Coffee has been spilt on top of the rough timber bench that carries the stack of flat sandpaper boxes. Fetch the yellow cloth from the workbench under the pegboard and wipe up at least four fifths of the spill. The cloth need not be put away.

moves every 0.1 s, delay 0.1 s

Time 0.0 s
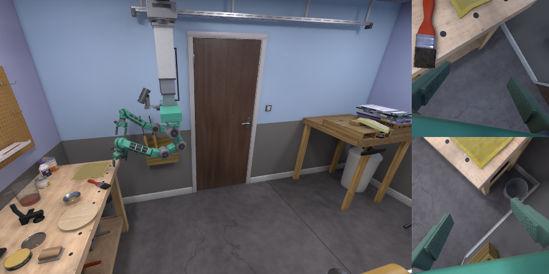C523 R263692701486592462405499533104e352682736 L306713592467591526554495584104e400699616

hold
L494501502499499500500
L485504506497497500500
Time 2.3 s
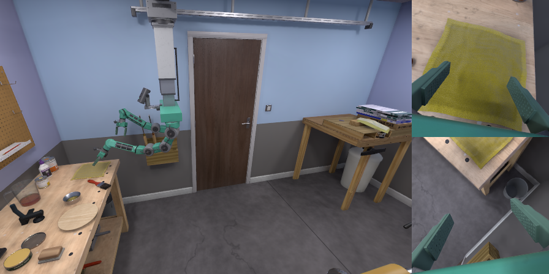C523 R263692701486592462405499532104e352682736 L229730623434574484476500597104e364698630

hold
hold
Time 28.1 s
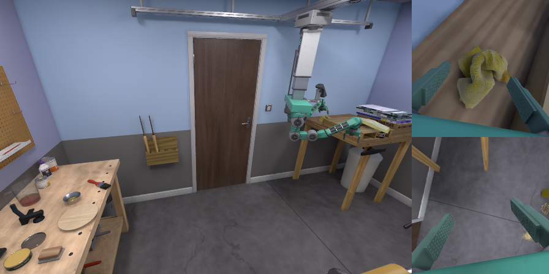C523 R870692669530592526566499425104e776682682 L934674892557574536554500416104e826681837

L486464491
L490473493
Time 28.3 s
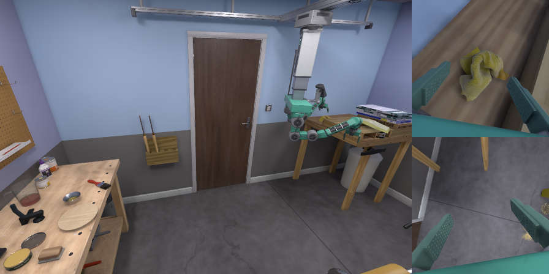C523 R871691669531592526566499425104e776682682 L931668891557574536554500416104e826678836

L494485496
hold
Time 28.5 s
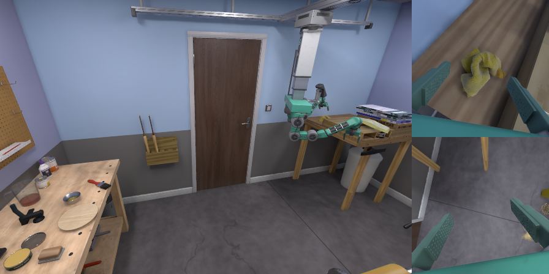C523 R870692668531592526566499425104e776682682 L930665890557574536554500416104e826676836

hold
hold
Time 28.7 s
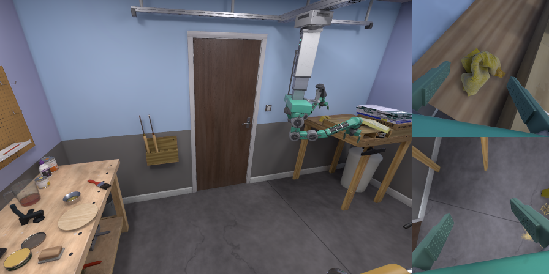C523 R870692669531592526566499425104e776682682 L930664890556574536554500416104e826676836

hold
hold
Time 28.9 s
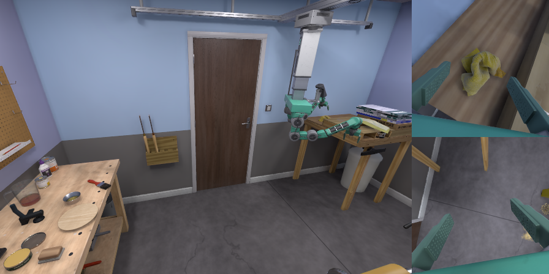C523 R870691669531592526566499425104e776682682 L930664890556574536554500416104e826676836

hold
hold
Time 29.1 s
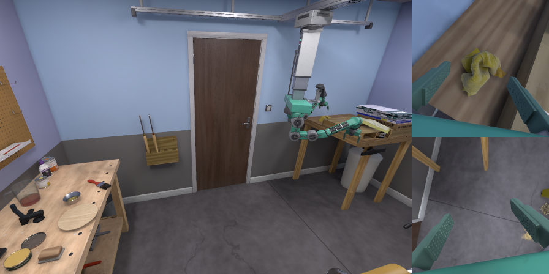C523 R870691669531592526566499425104e776682682 L930664890556574536554500416104e826676836

hold
hold
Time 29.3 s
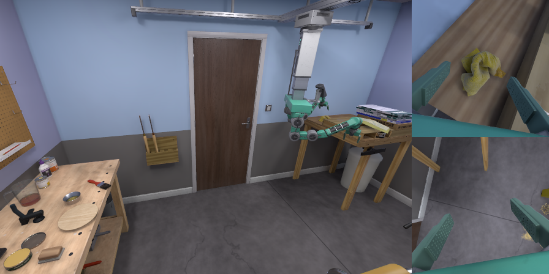C523 R870692669531592526566499425104e776682682 L930664890556574536554500416104e826676836

hold
hold
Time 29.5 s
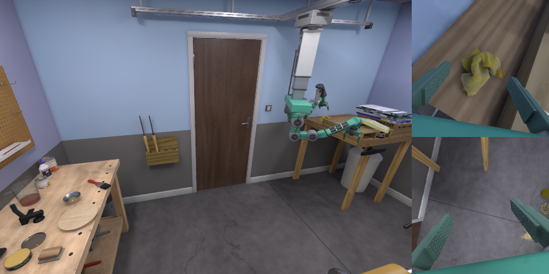C523 R870692669531592526566499425104e776682682 L930664890556574536554500416104e826676836

hold
hold
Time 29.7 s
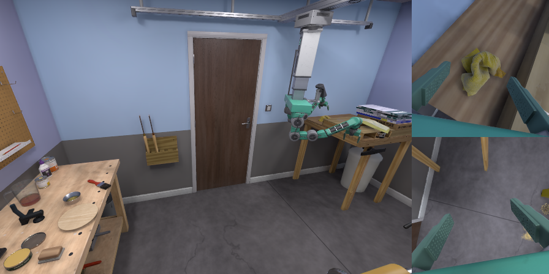C523 R870692669531592526566499425104e776682682 L930664890556574536554500416104e826676836

hold
hold
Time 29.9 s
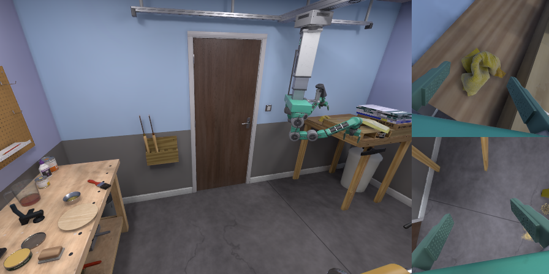C523 R870691669531592526566499425104e776682682 L930664890556574536554500416104e826676836

done
